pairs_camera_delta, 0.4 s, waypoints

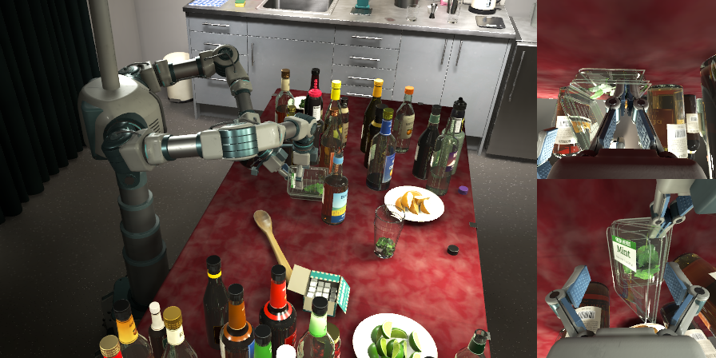R 114 -3 1719, 3 74 67, 26 -65 71, 96. L 95 9 1808, 68 68 25, 27 -55 79, 1. Camera 1963, 0 -82 -57

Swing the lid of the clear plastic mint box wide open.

R: position x=-14 y=+17 z=-59 rotation rx=-7.7 ry=-1.2 rz=+1.8 | L: position x=+0 y=+1 z=+1 rotation rx=+0.1 ry=+0.0 rz=+0.0 grip=+4
